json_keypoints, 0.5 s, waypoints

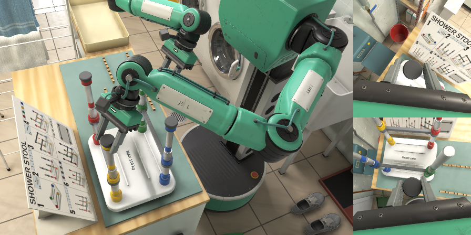R 494 8 1196, 50 5 -86, 10 -99 0, 36. L 773 155 1229, 49 12 -86, 24 -97 0, 48. Base. Camera 921 592 1906, -40 -48 -78, -82 56 8
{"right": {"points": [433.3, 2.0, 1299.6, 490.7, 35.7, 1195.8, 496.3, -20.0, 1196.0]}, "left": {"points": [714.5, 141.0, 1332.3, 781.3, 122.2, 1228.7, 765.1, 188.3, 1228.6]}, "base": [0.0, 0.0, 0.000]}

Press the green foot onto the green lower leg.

{"right": {"points": [473.8, -30.5, 1369.4, 537.6, -19.4, 1265.7, 528.7, -64.8, 1265.7]}, "left": {"points": [714.8, 140.8, 1332.5, 781.4, 122.0, 1228.8, 765.3, 188.1, 1228.8]}}
